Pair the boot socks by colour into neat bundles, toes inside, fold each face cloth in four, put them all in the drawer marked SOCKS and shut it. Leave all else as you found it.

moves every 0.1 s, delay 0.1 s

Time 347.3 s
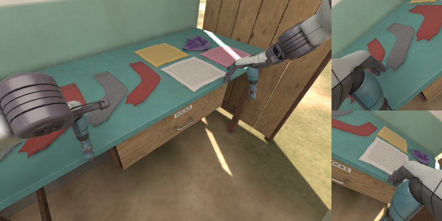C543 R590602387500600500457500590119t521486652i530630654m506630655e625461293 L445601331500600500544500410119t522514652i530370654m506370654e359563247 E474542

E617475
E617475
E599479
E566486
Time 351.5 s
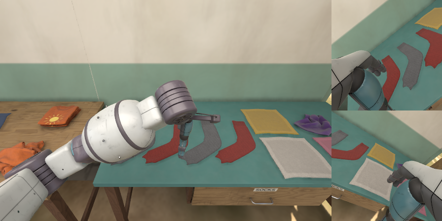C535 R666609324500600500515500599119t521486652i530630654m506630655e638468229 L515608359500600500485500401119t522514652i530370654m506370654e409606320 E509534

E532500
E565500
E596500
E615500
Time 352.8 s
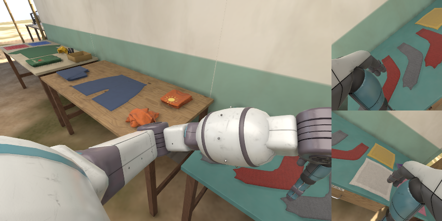C535 R689609194500600500575500566119t521486652i530630654m506630655e606468139 L596608319500600500425500434119t522514652i530370654m506370654e490606356 E549534

hold
B504497502
B514492505
B525486510
B536480514
B545475517
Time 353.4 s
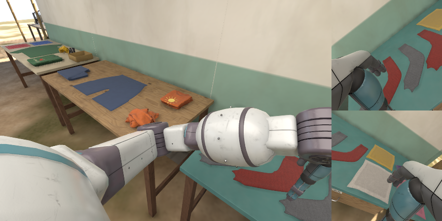C535 R689608194500600500575500566119t521486652i530630654m506630655e611468140 L597607319501600500425501434119t522514652i530370654m506370654e493606357 E549534

B552471520
B555469521
B556469522
B555470521
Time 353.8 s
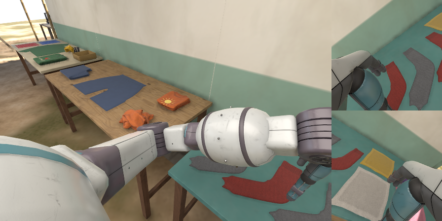C535 R689609194500600500575500566119t521486652i530630654m506630655e606468139 L596608319500600500425500434119t522514652i530370654m506370654e490606356 E549534

B551472520
B544475517
B535480514
B525486510
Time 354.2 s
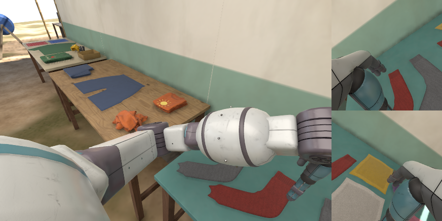C535 R688609194499600500575501566119t521486652i530630654m506630655e605468139 L596608318500600500425499434119t522514652i530370654m506370654e489606356 E549534

B514492506
hold
hold
hold
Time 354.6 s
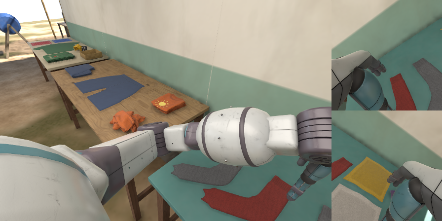C535 R689609194499600500575501566119t521486652i530630654m506630655e606468139 L596608319500600500425500434119t522514652i530370654m506370654e489606356 E549534

hold
hold
hold
hold
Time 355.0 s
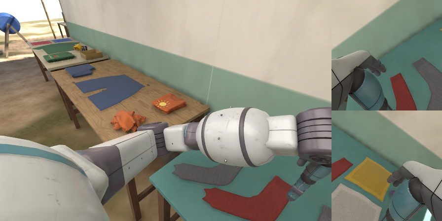C535 R689609194500600500575500566119t521486652i530630654m506630655e606468139 L596608319500600500425500434119t522514652i530370654m506370654e490606356 E549534

hold
hold
hold
E499500
